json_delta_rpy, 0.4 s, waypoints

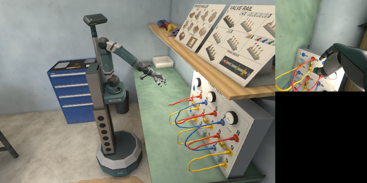R 481 -172 301, 37 -72 -58, 87 50 -6, 19, tips 15 23 124, 15 70 125, 6 43 74. Base. Camera 190 -1246 909, 6 85 -52, 99 -10 -6

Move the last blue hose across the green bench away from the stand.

{"arm": {"position": {"x": 14.8, "y": 0.2, "z": -10.7}, "rotation": {"roll": 0.0, "pitch": 0.0, "yaw": 0.5}, "grip": 0.10, "thumb": {"thumb_x": 0.5, "thumb_y": 10.1, "thumb_z": -2.0}, "index": {"index_x": 0.5, "index_y": -8.0, "index_z": -2.0}, "middle": {"middle_x": 0.0, "middle_y": 0.0, "middle_z": -0.9}}, "base": {"forward": 0.2, "left": 0.0, "turn_left": 0.0}}
